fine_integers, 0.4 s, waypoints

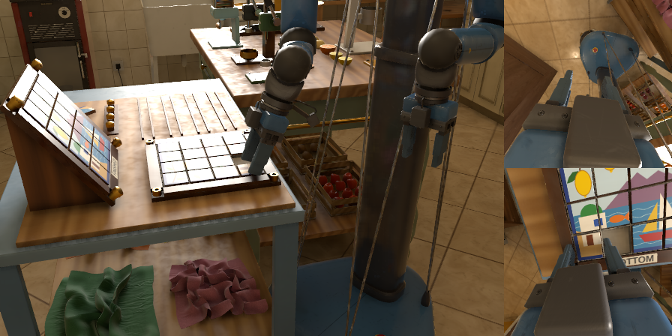R 430 -41 928, 33 -19 -93, -51 -86 -1, 56. L 190 223 949, 0 0 -100, 0 -100 0, 56. Base. Camera 1085 626 1399, -62 -63 -46, -71 70 -1
43045,-4127,92771,28838,-7984,5682,5624,19037,22310,94890,-31388,-4,73,5622,0,0,0

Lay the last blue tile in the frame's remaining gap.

43405,-5894,94771,29356,-6938,5451,5624,19037,22310,94830,-31388,-4,74,5622,-5,4,1
